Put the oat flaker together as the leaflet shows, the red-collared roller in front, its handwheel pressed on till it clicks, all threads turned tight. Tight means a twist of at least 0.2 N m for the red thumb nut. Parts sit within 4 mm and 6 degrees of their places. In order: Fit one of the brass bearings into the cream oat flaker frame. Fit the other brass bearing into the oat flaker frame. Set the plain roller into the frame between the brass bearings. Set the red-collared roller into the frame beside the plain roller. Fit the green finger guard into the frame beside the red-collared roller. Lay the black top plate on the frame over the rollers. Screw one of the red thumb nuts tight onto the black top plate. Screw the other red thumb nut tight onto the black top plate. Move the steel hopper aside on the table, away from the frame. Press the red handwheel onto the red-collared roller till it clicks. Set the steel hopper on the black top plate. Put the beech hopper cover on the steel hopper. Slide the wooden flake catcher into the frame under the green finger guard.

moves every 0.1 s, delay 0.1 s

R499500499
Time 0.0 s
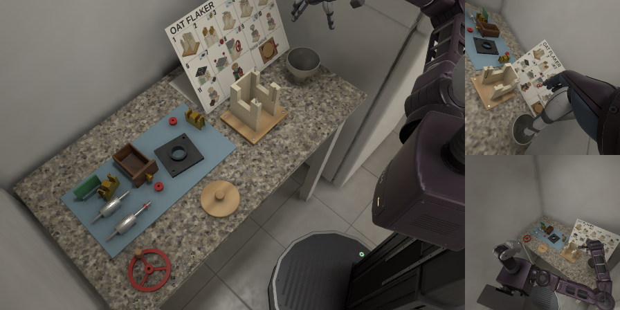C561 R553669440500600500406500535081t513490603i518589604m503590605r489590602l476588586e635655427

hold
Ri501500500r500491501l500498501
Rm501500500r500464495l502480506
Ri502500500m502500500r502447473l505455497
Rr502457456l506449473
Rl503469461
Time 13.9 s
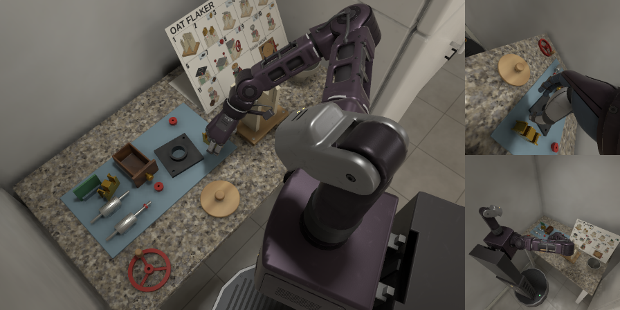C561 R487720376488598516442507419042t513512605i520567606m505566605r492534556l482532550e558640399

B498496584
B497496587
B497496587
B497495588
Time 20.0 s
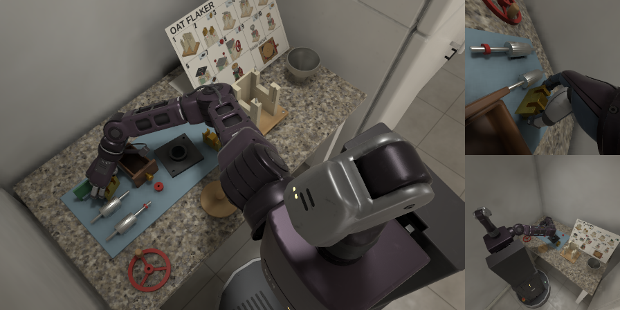C561 R411739358477597510459500409054t513506605i520571605m505575605r492534556l482532550e491677378

Rt500499500i500495500m500501500
Rt500505500i500498500m500497500r500500499
Rt501515499i500495500m500492500r500500498l500501498
Rt502523496i499491499m500489498r500500497l501500498
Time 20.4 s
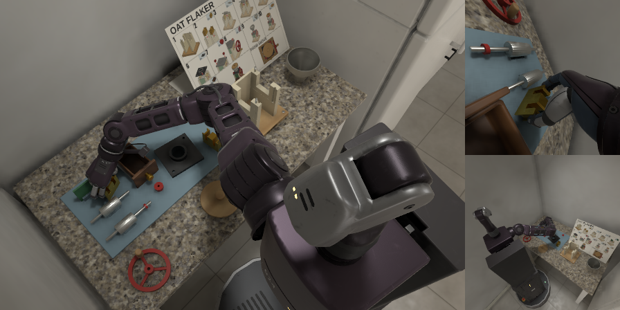C561 R411739358477597510459500409050t512508605i520568605m505574605r492534555l482533550e491677378

Rt502523496i499490499m500489498l501500498
Rt502524496i499488499m500487498r500500498l501500498
Rr500500498
Rr500500498l500500498
Rr500500498l500500498
R501499499
R501494499m499487498r500500498l500500498
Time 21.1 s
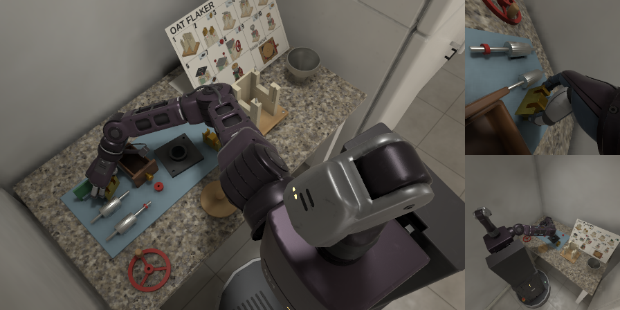C561 R411739358477597510459500409048t512509605i519567605m506573605r492533551l482533546e491677378

R501487499
R500474499
R500467498r500501499l500501499e502482509
R500471498
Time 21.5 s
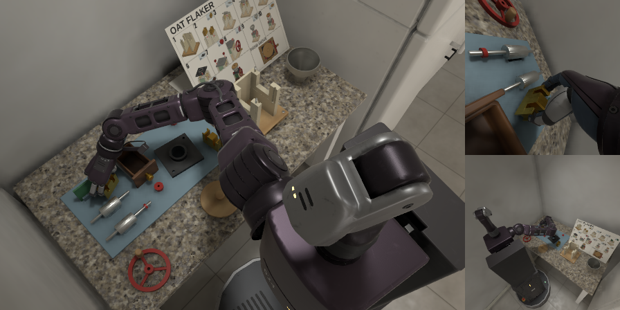C561 R411733358476597510459500409048t513509605i520567606m505573605r492533549l482533544e493672381

R500479497
R495471491500502500500
R489457482500505500500r499501499l500501499e492489503
R484449475500506500500t501524495i498482497e485490500
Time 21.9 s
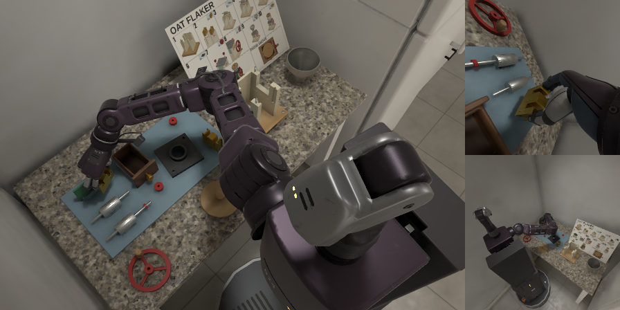C561 R409721356477597511458500409042t512512605i521570606m504565604r492534548l482534543e491668382

R481450471500506500500i498480496m501498500
R478452468500506500500
R477456467500507500500t504523494r500501499
R476464465500507501500
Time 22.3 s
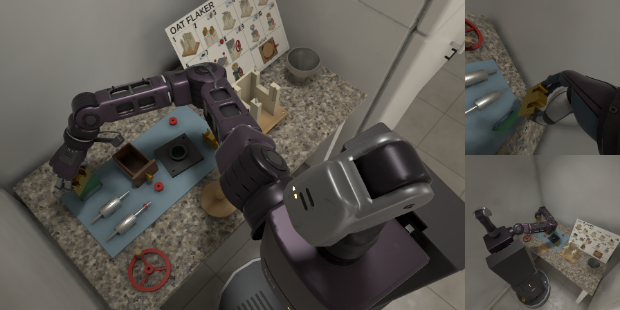C561 R401702345478597513450500414041t510513604i522569606m505564604r491535547l482535543e481661381

R477473465500506501500t506523495
R486485476
hold
R501498499
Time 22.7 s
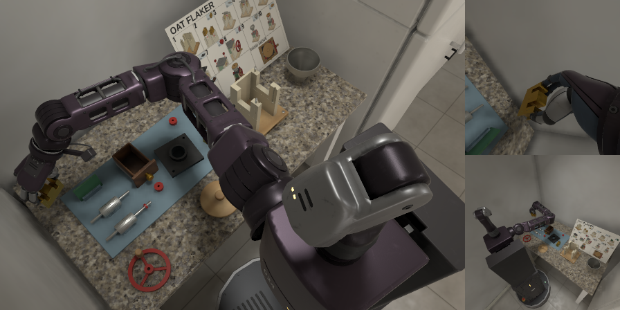C561 R393693333479597515444500417041t512513604i522570606m505563604r491536547l482535542e472653379

hold
R500499502500502500500
R493500511499507499500
R485500522497513499500
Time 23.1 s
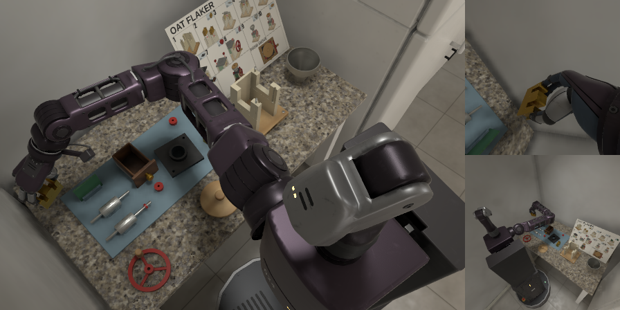C561 R393693335479597515442500418041t512513604i522570606m505563604r491536547l482535542e472653379

R480500529497517499500
R481501529497517500500
R489500518499511500500t505523495i495479496m501499500
hold
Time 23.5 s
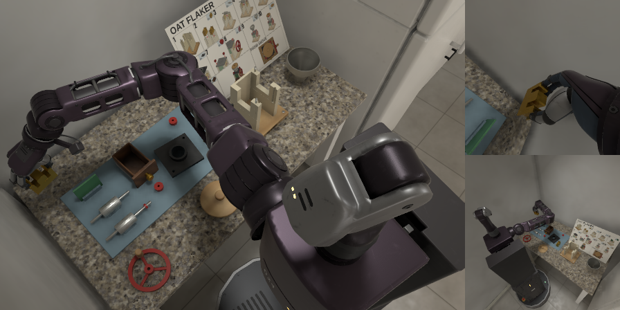C561 R385694346483598514426497433041t512513604i522570606m505563604r491536547l482535542e471653379

R501497499
Ri497480497
hold
hold
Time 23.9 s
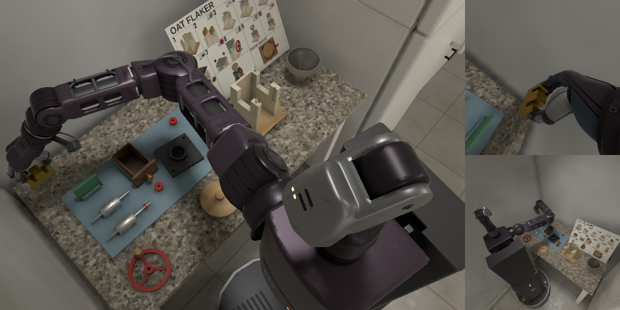C561 R385694347484597515425498434041t514513605i520571606m505563604r491536547l482535542e471652379

B499500498
B496500492
B492499483
Rt502522495i497479496 B488499472
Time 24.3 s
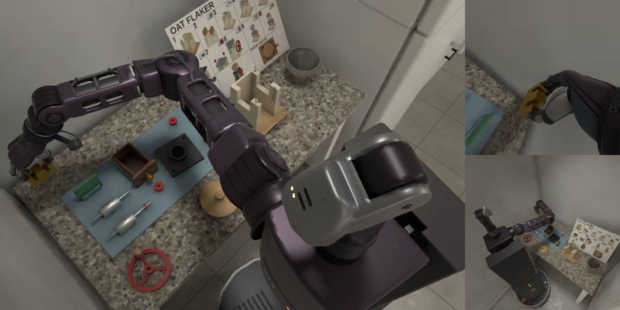C561 R387694351484597516423498436041t514514605i520571606m505563604r491536547l482535542e474652381

B484499463
B479499453
B476498446
B473498439
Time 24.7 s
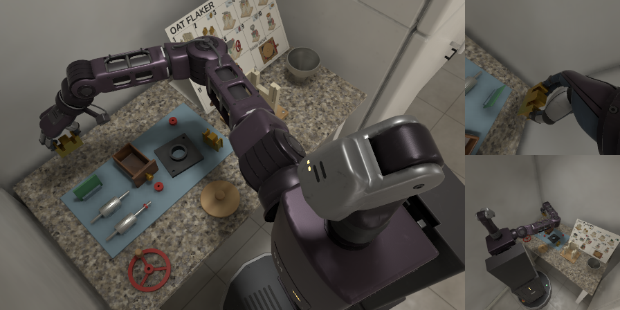C561 R403694375486597518416498446041t513514604i520571606m505563604r491536547l482535542e493652394

R502498499 B470499432
B467499426
B465499422
B464499419
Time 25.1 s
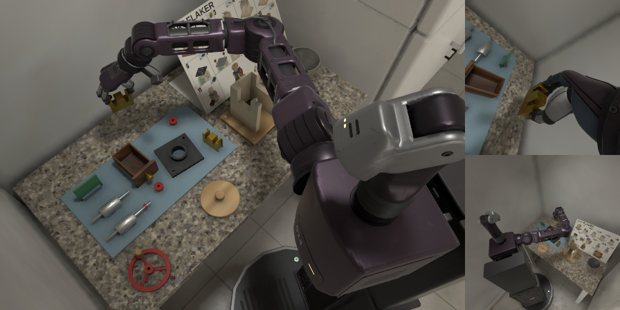C561 R436694409490598520407498464041t513514604i520571606m505563604r491536547l482535542e528652409

B462499415
B462499414
B462499414
B463500415
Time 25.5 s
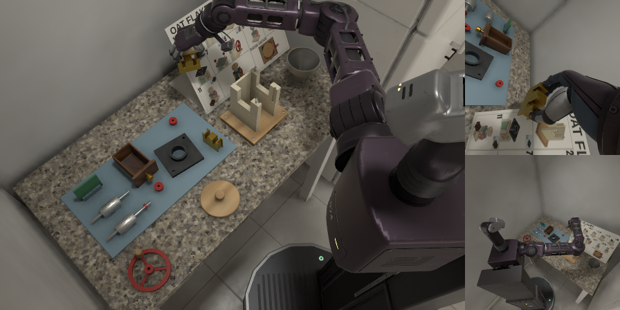C561 R483694440495598522401498488041t513514604i520571606m505563604r491536547l482535542e572652417

Rt502522495m502500501 B463499417
B464499420
B467499426
B469499430
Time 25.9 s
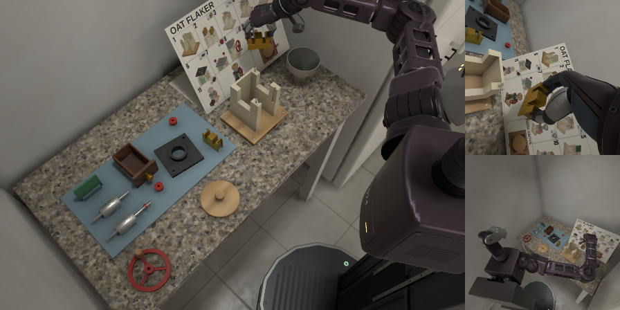C561 R532694457500598522401498511041t512514604i520571606m505564605r491536547l482535542e613652414

B472499436
B475499444
B479499451
B482499460
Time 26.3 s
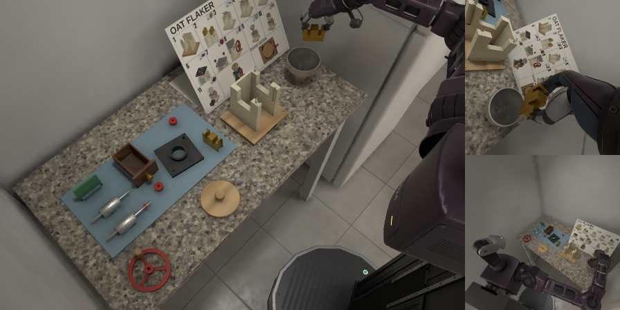C561 R570694462504597522404498528041t512514604i520571606m505564605r491536547l482535542e643652407

B486499469
B490499478
B495499488
hold
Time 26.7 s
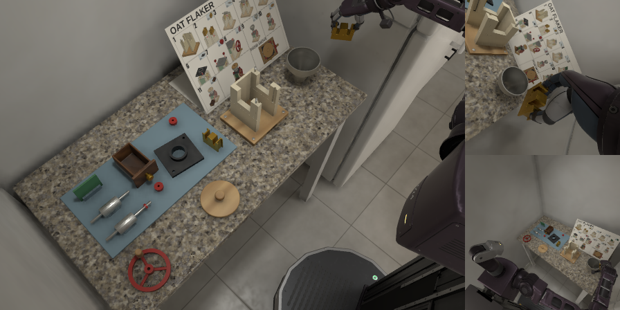C561 R586693462505597522406497534041t512514604i520571606m505564605r491536547l482535542e655652402

hold
hold
hold
hold
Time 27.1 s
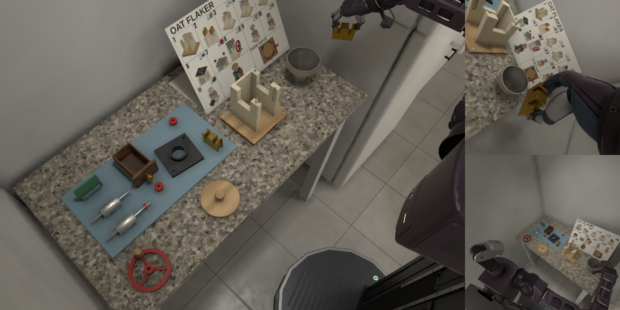C561 R585694463506597522406498534041t512514604i520571606m505564605r491536547l482535542e654652402

R504509482499506501500t504522495i497480497
R506521466498513502500
R500531461498516502500
R489535466498516502500
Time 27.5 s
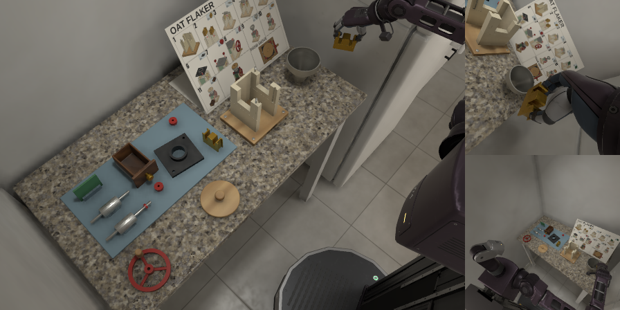C561 R586702452507598519412497547041t513514604i520571606m505564605r491536547l482535542e660659397

R480539471498515502500
R476541475498515503500
R476543477497516503500
R477542479498517503500e476530503
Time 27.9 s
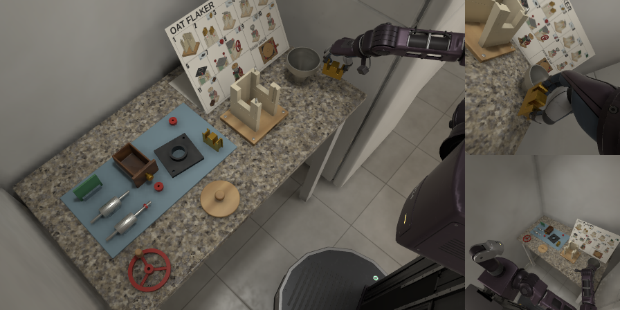C561 R578719442507599514424496565041t513514604i520571606m505564605r491536547l482535542e655663399

R477544482498517502500e476551491
R478543483498515502500
R484531488498510502500
R492516494499505501500t504522495i497479496
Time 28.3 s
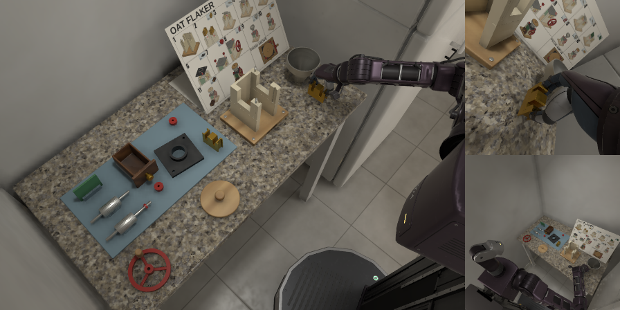C561 R569736436507599510440496580041t513514604i520571606m505564605r491536547l482535542e645682395

R499505498
hold
hold
hold
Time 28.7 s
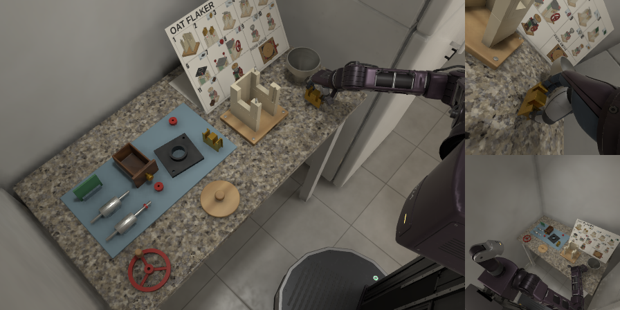C561 R569737436507599510441496580041t514514604i520571605m505564605r491536547l482535542e644684394

hold
hold
R500498499
hold
R500498499
R500498499
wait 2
R499503500498499503500
R499508501497498505500
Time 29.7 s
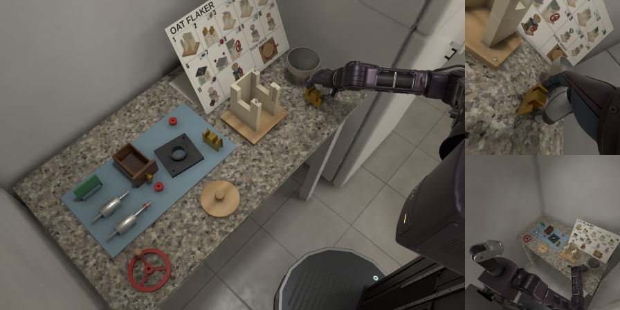C561 R569738436506599509440496580041t514514604i520571605m505564605r491536547l482535542e645684394

R500509501497498504500
R500506500498498502500
Rt502522495
hold
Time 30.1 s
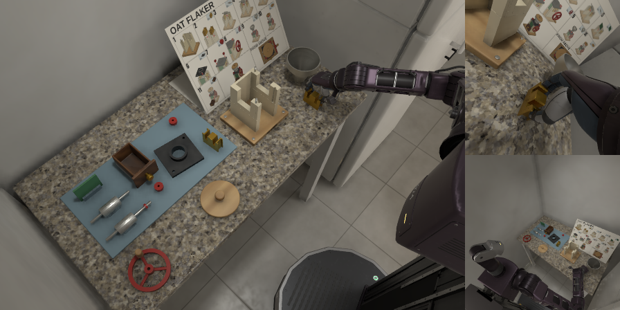C561 R569741436501600506438496579041t513514604i520571605m505564605r491536547l482535542e645684393

hold
R500499499
hold
R500500499
hold
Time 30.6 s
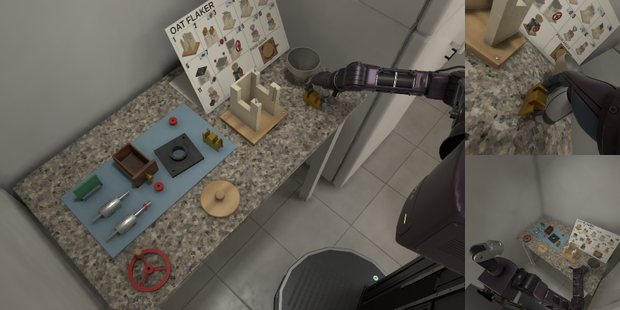C561 R569741436501600506438496579041t512514604i520571605m505564605r491536547l482535542e645684393

hold
R500501499t502511498i498490499m501499500
Rt501500500i500499500m500499500
Rt500498500i500502500m500502500
Rt500496500i500504500m500505500
Rt500488500i500510500m500513500r500500501l500500501
Rt500479499i499518498m500526499r500498505l500499502
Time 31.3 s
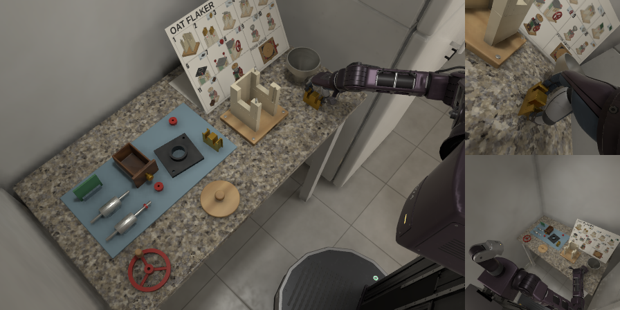C561 R569742436501600506439496579053t512508605i520577606m505570606r491536547l482535543e645684393

Rt500483499m500519499r500498505l501498505
Rt500491499i500506499m500509499r500498503l500499503
Ri500497501r500500504
Rl500500501
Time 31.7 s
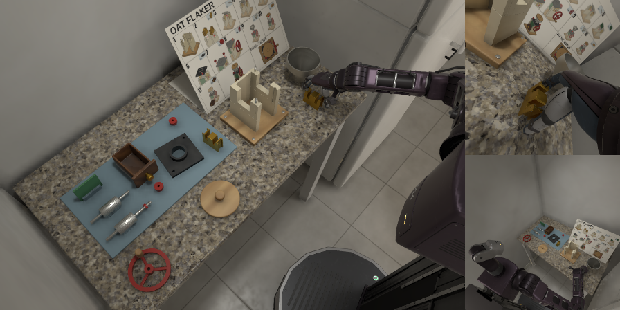C561 R569742436501600506439496579081t512492604i520589604m505588605r492533552l481533546e645684393

hold
Rr500500502l501500501
Rr500500501l500500501
Rl500500501
Rl500500501
R499490499l500500501
